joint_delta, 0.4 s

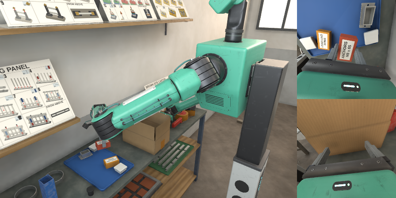R joints 30 34 -64 67 142 -57 63, 521 -96 866, -3 98 -22, 100 3 0, 110. L joints 52 45 -73 82 65 -75 103, 606 330 901, -1 1 -100, 92 -39 -1, 47. Torso joints 836. Base. Camera -259 976 1619, 58 -72 -39, -78 -63 1

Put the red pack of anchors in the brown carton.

L505501499517500490495494 B500500500
